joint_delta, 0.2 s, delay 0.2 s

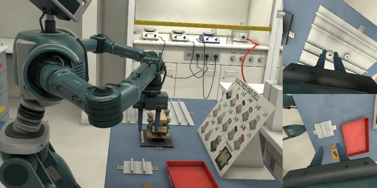R joints 82 66 -73 126 93 -100 -22, 356 -258 171, 0 0 -100, 99 -13 0, 42. L joints 84 59 -90 102 -94 85 52, 457 295 87, 0 0 -100, -15 99 0, 24. Torso joints 386. Base. Camera 128 -1343 619, 17 94 -29, 99 -16 5

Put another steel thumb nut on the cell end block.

L549396516540538557959476 B500500500
